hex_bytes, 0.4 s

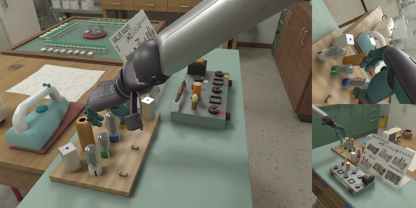R -117 369 475, 1 91 41, -100 -2 8, 42, tips 15 18 124, 23 76 125, 6 75 125, -10 40 66, -21 39 60. Base. Camera 525, -1 56 83, 100 1 0

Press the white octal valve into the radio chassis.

9B29757A77CA7267258E8800800800800800800800800800800800800800800800800800800
